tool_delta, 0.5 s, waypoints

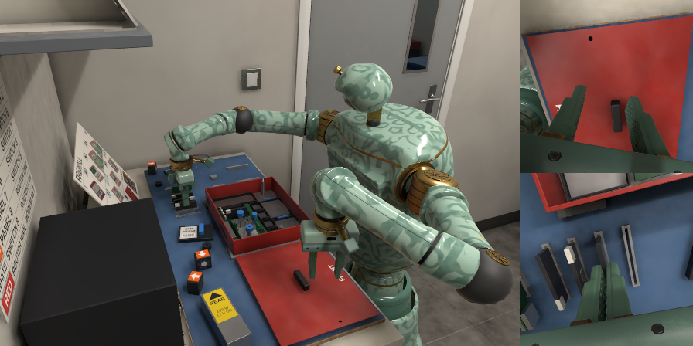R -233 654 1059, 1 100 0, 37 0 -93, 4. L 143 575 645, 0 100 0, -100 0 -3, 44. Base. Camera 703, 0 46 89, 100 -1 0

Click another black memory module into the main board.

R535524438500499500497 L500500500500500500500 B500500500
